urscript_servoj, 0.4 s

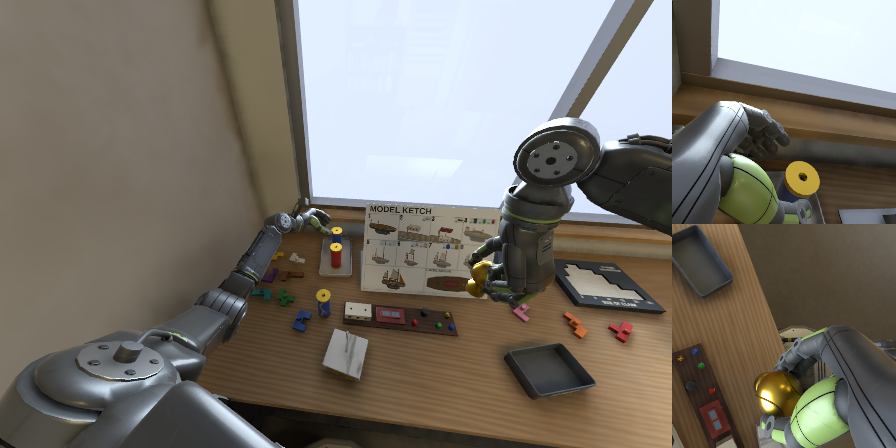R joints 105 26 -87 98 108 -107 -161, 440 -78 360, 27 37 -89, -51 -73 -46, 33, tips 16 22 124, 24 71 125, 7 70 125, -10 43 56, -22 42 51. L joints 32 28 -1 62 57 -43 26, 669 360 133, 43 -66 -62, -83 -55 0, 57, tips 15 -12 124, 21 -84 126, 4 -84 125, -12 -84 122, -28 -85 109. Torso joints 461. Base. Head 27 39. Camera 100 40 681, 69 35 -64, 45 -89 0
servoj([1.8398, 0.4498, -1.5181, 1.7029, 1.8851, -1.8651, -2.8079]) # right
rq_move(166) # right
set_thumb([0.016, 0.022, 0.124]) # right
set_index([0.024, 0.071, 0.125]) # right
set_middle([0.007, 0.070, 0.125]) # right
set_ring([-0.010, 0.043, 0.056]) # right
set_little([-0.022, 0.042, 0.051]) # right
servoj([0.5567, 0.4872, -0.0154, 1.0736, 0.9973, -0.7434, 0.4585]) # left
rq_move(103) # left
set_thumb([0.015, -0.012, 0.124]) # left
set_index([0.021, -0.084, 0.126]) # left
set_middle([0.004, -0.084, 0.125]) # left
set_ring([-0.012, -0.084, 0.122]) # left
set_little([-0.028, -0.085, 0.109]) # left
set_torso([0.461])
set_base([0.000, 0.000, 0.0000])
set_head([0.4706, 0.6868])

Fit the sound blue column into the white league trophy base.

rq_move(206) # right
set_thumb([0.017, 0.040, 0.120]) # right
set_index([0.022, 0.060, 0.123]) # right
set_middle([0.007, 0.062, 0.123]) # right
set_ring([-0.010, 0.043, 0.055]) # right
servoj([0.6056, 0.4225, -0.0295, 0.8756, 1.0793, -0.6478, 0.2683]) # left
rq_move(108) # left
set_thumb([0.015, -0.011, 0.124]) # left
set_index([0.021, -0.082, 0.126]) # left
set_middle([0.004, -0.082, 0.125]) # left
set_ring([-0.012, -0.083, 0.122]) # left
set_head([0.4682, 0.6874])
